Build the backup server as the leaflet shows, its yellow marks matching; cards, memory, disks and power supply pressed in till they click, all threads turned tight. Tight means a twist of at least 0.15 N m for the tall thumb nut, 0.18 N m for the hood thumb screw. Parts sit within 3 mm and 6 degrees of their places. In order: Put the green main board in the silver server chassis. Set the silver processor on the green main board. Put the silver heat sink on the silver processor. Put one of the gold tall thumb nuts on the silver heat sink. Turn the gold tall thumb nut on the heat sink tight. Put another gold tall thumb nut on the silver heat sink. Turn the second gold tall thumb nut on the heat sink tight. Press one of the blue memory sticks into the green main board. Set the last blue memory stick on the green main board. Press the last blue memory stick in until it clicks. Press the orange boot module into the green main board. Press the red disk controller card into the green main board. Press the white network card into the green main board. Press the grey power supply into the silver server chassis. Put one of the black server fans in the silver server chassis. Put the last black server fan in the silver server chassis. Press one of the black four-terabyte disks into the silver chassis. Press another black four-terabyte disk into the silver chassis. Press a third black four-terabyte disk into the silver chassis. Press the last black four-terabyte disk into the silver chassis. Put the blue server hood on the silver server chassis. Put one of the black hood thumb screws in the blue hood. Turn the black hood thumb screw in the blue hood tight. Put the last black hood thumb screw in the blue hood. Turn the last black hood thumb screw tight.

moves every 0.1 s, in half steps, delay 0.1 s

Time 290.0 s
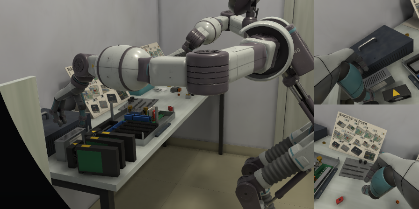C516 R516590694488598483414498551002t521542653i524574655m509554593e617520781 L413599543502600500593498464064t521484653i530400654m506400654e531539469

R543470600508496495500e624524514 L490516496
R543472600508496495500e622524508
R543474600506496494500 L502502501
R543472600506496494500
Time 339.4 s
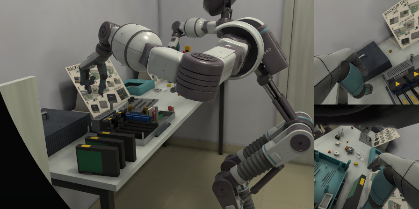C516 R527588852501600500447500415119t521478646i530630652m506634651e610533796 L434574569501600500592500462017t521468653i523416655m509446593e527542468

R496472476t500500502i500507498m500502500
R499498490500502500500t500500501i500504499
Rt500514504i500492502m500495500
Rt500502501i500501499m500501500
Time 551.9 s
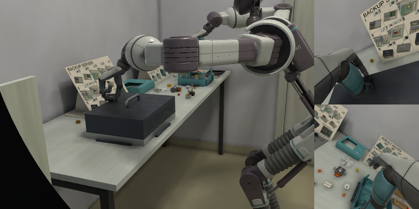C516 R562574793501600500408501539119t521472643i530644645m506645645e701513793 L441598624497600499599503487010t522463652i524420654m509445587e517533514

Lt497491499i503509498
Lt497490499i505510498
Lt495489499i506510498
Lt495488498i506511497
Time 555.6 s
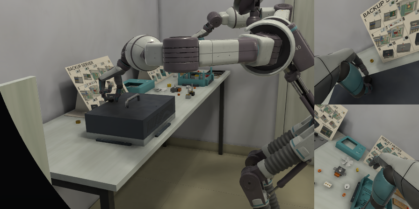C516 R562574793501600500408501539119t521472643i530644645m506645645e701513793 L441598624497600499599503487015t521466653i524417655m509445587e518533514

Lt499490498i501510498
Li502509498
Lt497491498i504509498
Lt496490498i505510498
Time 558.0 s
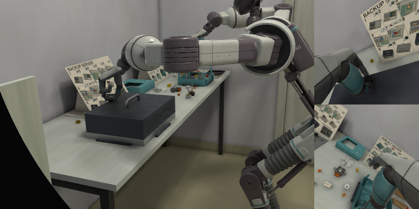C516 R562574793501600500408501539119t521472643i530644645m506645645e701513793 L441598624497600499599503487010t521463653i524421655m509445587e517533514

Lt495488498i506511497
Lt495487498i505512497
Lt497487499i504513498
Lt498487499i502513498
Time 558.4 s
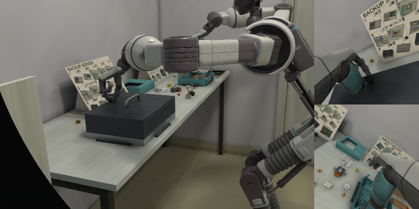C516 R562574793501600500408501539119t521472643i530644645m506645645e701513793 L441598624497600499599503487006t512460653i533423655m509445587e517533514

hold
Lt496499500i503501500
Lt495502499i504498499
Lt497503500i503497500
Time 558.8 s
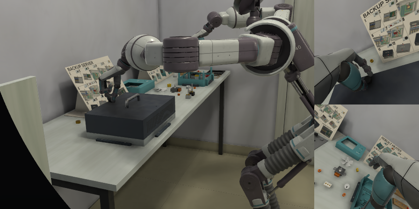C516 R562574793501600500408501539119t521472643i530644645m506645645e701513793 L441598624497600499599503487000t506456653i539428655m509445587e517533514

Lt503507500i496493500
Lt512509500i489491500
Lt517509500i484492500
Lt514505500i487496500
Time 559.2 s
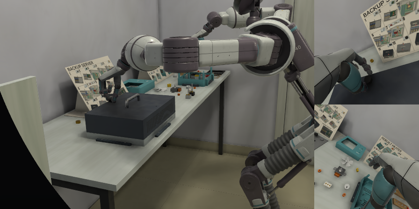C516 R562574793501600500408501539119t521472643i530644645m506645645e701513793 L441598623497600499599503487009t508462653i536421655m509445587e518533514

Lt508499499i493503499
Lt503492498i498509498
Lt501489498i500511498
Lt499490499i501510499
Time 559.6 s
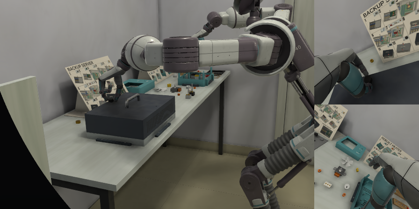C516 R562574793501600500408501539119t521472643i530644645m506645645e701513793 L441598624497600499599503487012t522464652i524420654m509445587e517533514

Lt498491499i502509499
Lt497491498i504509498
L500502500t496490498i506510497
Lt494489498i506511497
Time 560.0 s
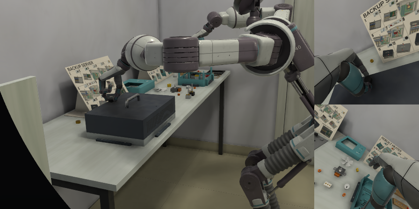C516 R562574793501600500408501539119t521472643i530644645m506645645e701513793 L441598624497600499599503487010t520463653i525421655m509445587e517533514

Lt495488498i506512497
Lt496487498i505512497
Lt497487499i503513498
Lt499487499
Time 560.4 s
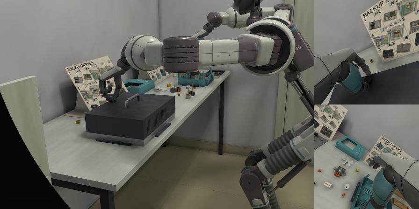C516 R562574793501600500408501539119t521472643i530644645m506645645e701513793 L441598624497600499599503487005t511459653i535424655m509445587e517533514

Lt496498500i502502500
Lt495501500i504499500
Lt496502500
Lt501505500i500495500
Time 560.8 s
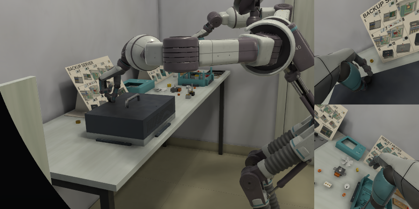C516 R562574793501600500408501539119t521472643i530644645m506645645e701513793 L441598624497600499599503487000t504456653i539427655m509445587e517533514

Lt509509500i492492500
Lt516510500i486491500
Lt516508500i485494500
Lt510501499i490500499
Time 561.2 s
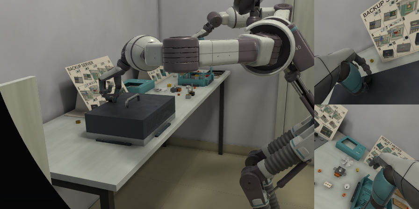C516 R562574793501600500408501539119t521472643i530644645m506645645e701513793 L441598624497600499599503487012t512464653i533419655m509445587e517533514

Lt505494499i496506499
Lt502489498i500511498
Lt499490498i501511498
Li502509498
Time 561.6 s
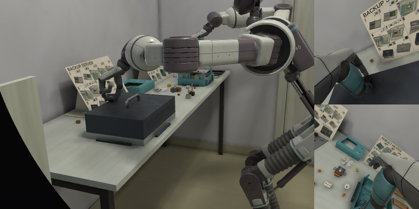C516 R562574793501600500408501539119t521472643i530644645m506645645e701513793 L441598624497600499599503487011t522463653i524420655m509445587e517533514

Lt497491499i503509498
Lt497490498i505510497
Lt495489498i505511497
Lt495488498i506512497
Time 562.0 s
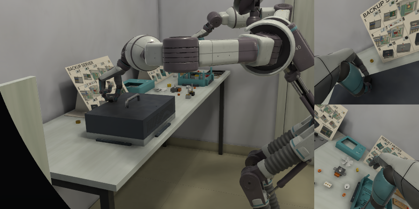C516 R562574793501600500408501539119t521472643i530644645m506645645e701513793 L441598624497600499599503487010t519462653i526421655m509445587e517533514

Lt495487499i505512498
Lt497487499i504513498
Lt499487499i502512498
Lt496496499i503504499
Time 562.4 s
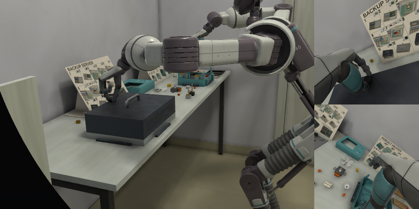C516 R562574793501600500408501539119t521472643i530644645m506645645e701513793 L441598624497600499599503487003t509458653i535425655m509445587e517533514

Lt496499499i504501499
Lt495501499i504499499
Lt498504500i501497500
Lt505508500i495493500
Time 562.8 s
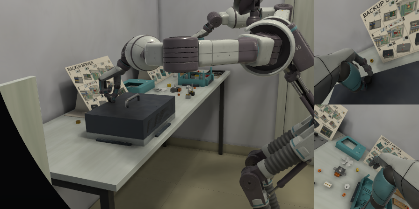C516 R562574793501600500408501539119t521472643i530644645m506645645e701513793 L441598624497600499599503487000t504456653i541427654m509445587e517533514

Lt513510500i488491500
Lt517508500i484492500
Lt513504500i488497500
Lt507497499i494504499
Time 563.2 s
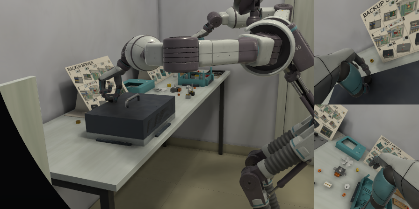C516 R562574793501600500408501539119t521472643i530644645m506645645e701513793 L441598624497600499599503487014t515465653i530418655m509445587e517533514

Lt503491499i499510499
Lt501489498i500511498
Lt499491499i501510499
Lt498491499i503509498
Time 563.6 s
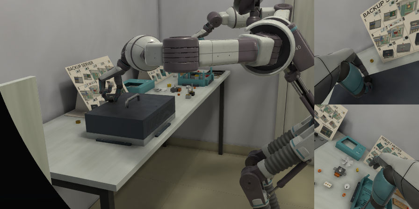C516 R562574793501600500408501539119t521472643i530644645m506645645e701513793 L441598624497600499599503487010t522463653i524421655m509445587e517533514

Lt496491499i504509498
Lt495490498i505510497
Lt495489498i506511497
Lt495488498i506512497
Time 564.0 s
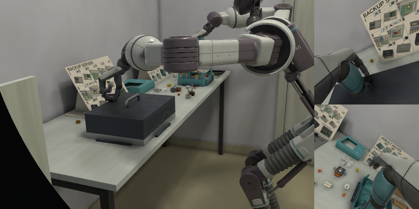C516 R562574793501600500408501539119t521472643i530644645m506645645e701513793 L441598624497600500599503487009t517462653i527421655m509445587e517533514

Lt496487498i505512497
Lt498487499i503513498
Lt500488499
Lt496498500i503502500
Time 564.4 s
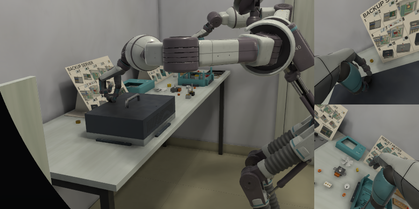C516 R562574793501600500408501539119t521472643i530644645m506645645e701513793 L441598624497600499599503487002t509457653i537426655m509445587e517533514

Lt495501500i504499500
Lt496503500i503497500
Lt502506500i498494500
Lt510509500i490491500
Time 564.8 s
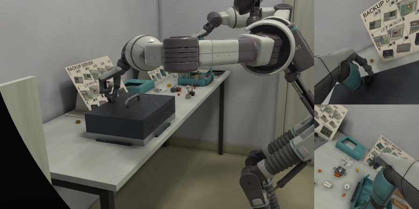C516 R562574793501600500408501539119t521472643i530644645m506645645e701513793 L441598624497600499599503487001t503457653i542426655m509445587e517533514

Lt516509500i484491500
Lt515506499i486495499
Lt510500499i492501499
Lt504493499i497508499
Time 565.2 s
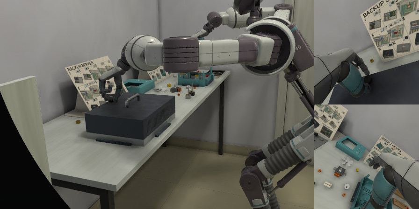C516 R562574793501600500408501539119t521472643i530644645m506645645e701513793 L441598624497600499599503487015t518466653i527417655m509445587e517533514

Lt502489499i500511499
Lt499490498i501510498
Lt498491498i502509498
Lt497491498i504510498
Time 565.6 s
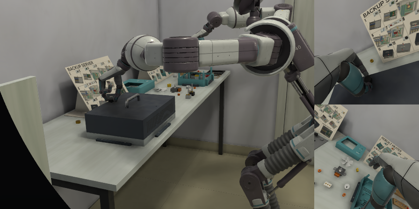C516 R562574793501600500408501539119t521472643i530644645m506645645e701513793 L441598624497600499599503487010t522463653i524420655m509445587e517533514

Lt496490498i505510497
Lt495489498i506511497
Lt495488498i506512497
Lt496487499i505512498
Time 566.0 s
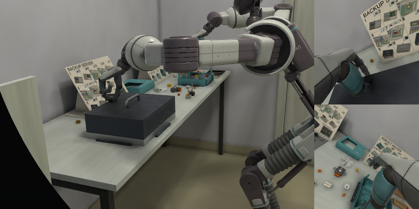C516 R562574793501600500408501539119t521472643i530644645m506645645e701513793 L441598624497600499599503487008t516462653i529422655m509445587e517533514

Lt497487499i503512498
Lt499487499i501512498
Lt496497499i503503499
Lt495500499i504500499
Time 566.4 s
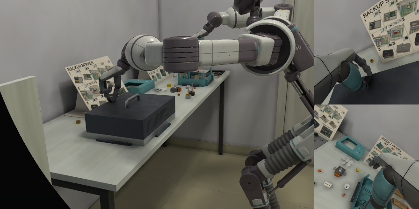C516 R562574793501600500408501539119t521472643i530644645m506645645e701513793 L441598624497600499599503487001t508457653i537426655m509445587e517533514

Lt495501499i504499499
Lt499504500i500496500
Lt506508500i493492500
Lt514510500i486491500
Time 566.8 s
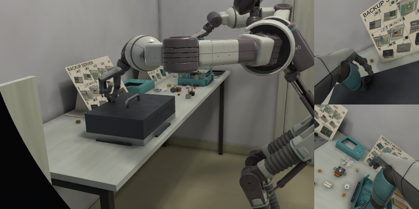C516 R562574793501600500408501539119t521472643i530644645m506645645e701513793 L441598624497600499599503487002t503457653i542426654m509445587e517533514

Lt517508500i485493500
Lt512503500i489499500
Lt506496499i495505499
Lt502490499i499510499
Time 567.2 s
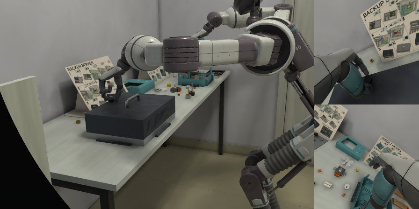C516 R562574793501600500408501539119t521472643i530644645m506645645e701513793 L441598624497600499599503487016t520467653i525417655m509445587e517533514

Lt502489498i501511498
Lt499491498
Lt498491498i503509498
Lt496491499i505510498
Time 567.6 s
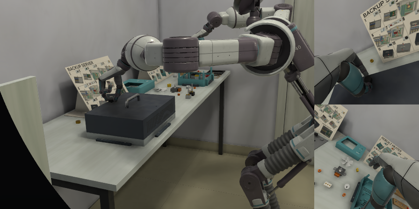C516 R562574793501600500408501539119t521472643i530644645m506645645e701513793 L441598624497600499599503487010t522463653i523420655m509445587e517533514

Lt495490499i506510498
Lt494488498i506511497
Lt495487498i505512497
Lt496487498i504513497
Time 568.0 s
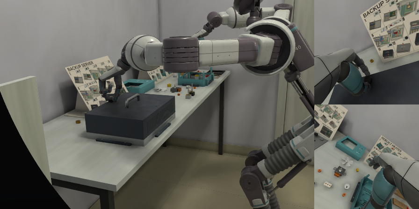C516 R562574793501600500408501539119t521472643i530644645m506645645e701513793 L441598624497600499599503487008t515461653i530422655m509445587e517533514

Lt498487499i503513498
hold
Lt495498500i503502500
Lt494501499i504499499
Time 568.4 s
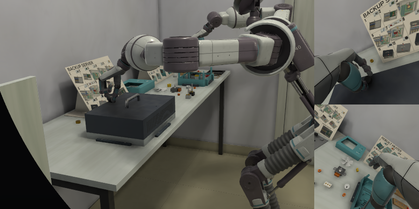C516 R562574793501600500408501539119t521472643i530644645m506645645e701513793 L441598624497600499599503487000t508457654i538427655m509445587e517533514

Lt496503499i502497499
Lt503507500i496493500
Lt512510500i489491500
Lt517509500i485492500
